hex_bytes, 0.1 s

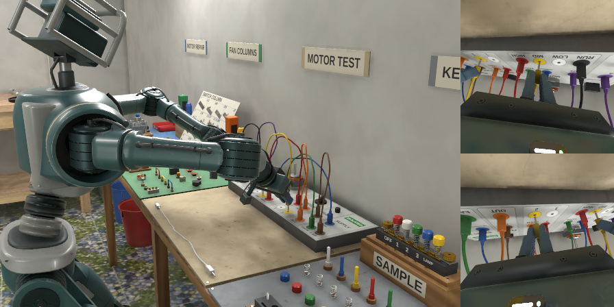R 159 493 1295, 51 71 49, -69 0 72, 11. L 92 493 1445, 70 71 4, -6 0 100, 11. Base. Camera 572, 0 26 96, 100 1 0

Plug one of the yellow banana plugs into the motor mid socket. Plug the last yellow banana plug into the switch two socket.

8107FE811800800800FFF8157F881A800800800FFF800800800
